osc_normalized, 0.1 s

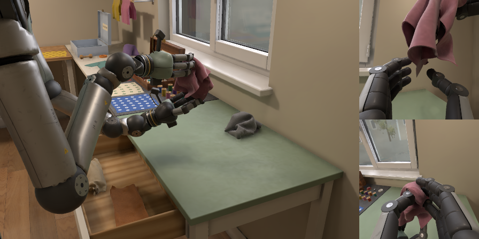R 551 -13 1100, 95 28 -11, 28 -96 0, 1, tips 0 -8 146, 23 3 146, 0 11 148, -23 -1 146. L 599 11 967, 79 -43 43, -47 -88 0, 30, tips 0 25 144, 23 -23 146, 0 -23 146, -23 -23 146. Base. Camera 130 -896 1327, 37 84 -39, 91 -41 -1

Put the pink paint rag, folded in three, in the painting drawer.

[0.000, 0.000, 0.000, 0.000, 0.000, 0.000, 1.00, 0.000, 0.000, 0.000, 0.000, 0.000, 0.000, 0.000, 0.000, 0.000, 0.000, 0.000, 0.000, 0.000, 0.000, 0.000, 0.000, 0.000, 0.000, 0.52, 0.000, 0.000, 0.000, 0.000, 0.000, 0.000, 0.000, 0.000, 0.000, 0.000, 0.000, 0.000, 0.000, 0.000, 0.000]
